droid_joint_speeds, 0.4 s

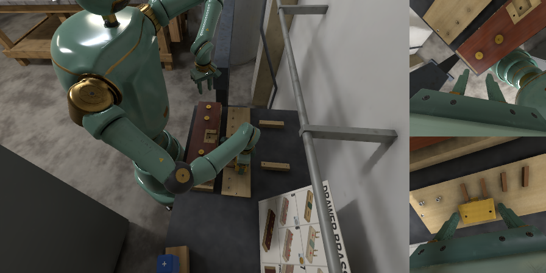R joints 66 28 -78 81 93 -99 83, 511 -155 34, 0 0 -100, 1 100 0, 88. L joints 115 35 -120 137 107 -78 -111, 316 138 182, 0 0 -100, -79 -61 0, 38. Torso joints 324. Base. Camera 451 -567 811, -13 56 -82, 99 14 -6

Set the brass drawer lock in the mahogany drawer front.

[0.03, 0.01, 0.00, 0.04, 0.04, -0.04, 0.00, 0.41, 0.00, 0.00, 0.00, 0.00, 0.00, 0.00, 0.00, 0.65, 0.000, 0.000, 0.000, 0.000]
